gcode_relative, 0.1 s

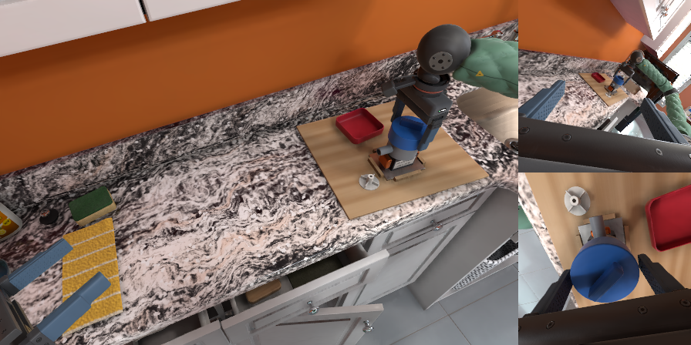R 473 -642 1037, 0 0 -100, 89 -46 0, 93. L 625 39 1214, 10 -99 -7, -93 -12 33, 110. Camera 331 -14 1584, 46 -43 -77, -73 -68 -6

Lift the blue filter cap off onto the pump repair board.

T1 G91 G1 X0.2 Y0.5 Z0.7 A0.1 B0.1 C-11.9 S93.5
T2 G91 G1 X0.0 Y-0.2 Z0.0
